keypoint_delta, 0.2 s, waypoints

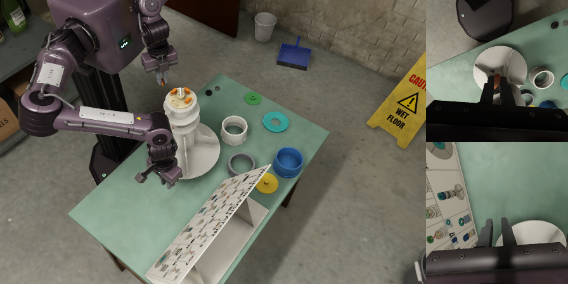R -130 1042 569, 0 100 0, -78 0 62, 15. L -157 886 892, 0 100 0, 90 0 44, 10. Base. Camera 1915, 2 82 58, 100 -2 0

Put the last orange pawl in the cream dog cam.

R500500500 L504459462493499503506499499 B500500500
